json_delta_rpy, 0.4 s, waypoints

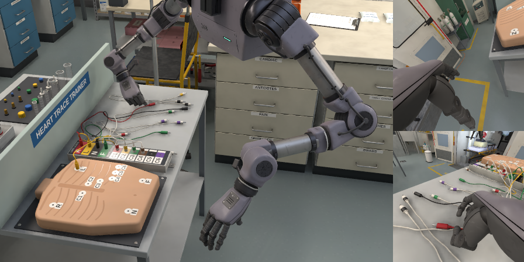R 97 -529 28, -48 7 -88, 34 94 -10, 12, tips 16 27 109, 23 65 110, 5 44 74, -11 40 66, -27 37 59. L 329 383 140, 0 0 -100, -100 0 0, 96, tips 15 12 123, 26 -105 124, 5 -106 125, -16 -106 122, -40 -102 103. Base. Camera 852 1061 1044, -45 -69 -56, -83 55 -1

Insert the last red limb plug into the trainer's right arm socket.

{"right": {"position": {"x": -25.7, "y": -0.3, "z": -16.6}, "rotation": {"roll": 0.0, "pitch": 0.0, "yaw": -3.8}, "thumb": {"thumb_x": 0.1, "thumb_y": 0.1, "thumb_z": 0.0}, "index": {"index_x": -0.7, "index_y": -0.8, "index_z": -0.1}, "middle": {"middle_x": 0.0, "middle_y": 0.1, "middle_z": -0.2}, "ring": {"ring_x": -0.2, "ring_y": 0.5, "ring_z": -0.2}, "little": {"little_x": -0.4, "little_y": 0.4, "little_z": -0.3}}, "left": {"position": {"x": -0.2, "y": 0.1, "z": 0.0}}}
